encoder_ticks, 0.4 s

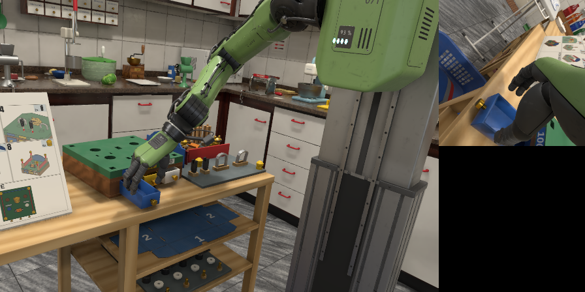R joints -45 58 123 -46 43, 295 -389 865, 0 -31 -95, 100 8 -3, 69, tips 15 5 125, 24 89 126, 6 88 125, -10 40 66. Torso joints 795. Base. Camera 777 290 1225, -71 -65 -28, -69 71 12
1535,2712,3443,1522,2534,69,15,5,125,24,89,126,6,88,125,-10,40,66,795,0,0,2048

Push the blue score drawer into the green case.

1632,2518,3462,1473,2269,69,15,5,125,24,89,126,6,89,125,-10,40,66,795,0,0,2048
